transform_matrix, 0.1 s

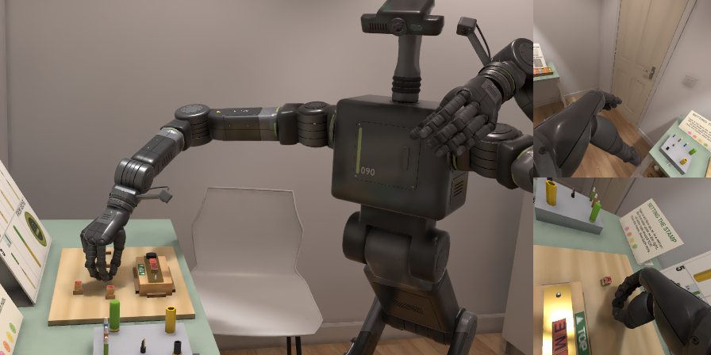R 529 -416 828, 0 0 -100, 99 15 0, 18, tips 15 28 124, 24 60 125, 7 61 126, -10 41 58, -21 41 53. L 469 225 1211, 43 -60 -68, -86 -50 -10, 96, tips 15 12 123, 21 -106 124, 4 -106 125, -13 -107 122, -28 -104 102. Camera 1345 561 1320, -80 -56 -21, -59 81 7
right matrix: -0.154 0.988 -0.002 0.529 0.988 0.154 0.002 -0.416 0.003 -0.001 -1.000 0.828; gripper: 0.018; thumb: 0.015 0.028 0.124; index: 0.024 0.060 0.125; middle: 0.007 0.061 0.126; ring: -0.010 0.041 0.058; little: -0.021 0.041 0.053
left matrix: 0.278 -0.861 0.425 0.469 -0.628 -0.498 -0.598 0.225 0.727 -0.101 -0.679 1.211; gripper: 0.096; thumb: 0.015 0.012 0.123; index: 0.021 -0.106 0.124; middle: 0.004 -0.106 0.125; ring: -0.013 -0.107 0.122; little: -0.028 -0.104 0.102

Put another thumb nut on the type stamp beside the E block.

right matrix: -0.417 0.909 -0.004 0.525 0.909 0.417 0.002 -0.411 0.003 -0.002 -1.000 0.849; gripper: 0.003; thumb: 0.016 0.038 0.122; index: 0.023 0.056 0.124; middle: 0.006 0.057 0.124; ring: -0.011 0.042 0.056; little: -0.021 0.042 0.052
left matrix: 0.277 -0.862 0.426 0.468 -0.627 -0.497 -0.599 0.225 0.728 -0.101 -0.678 1.211
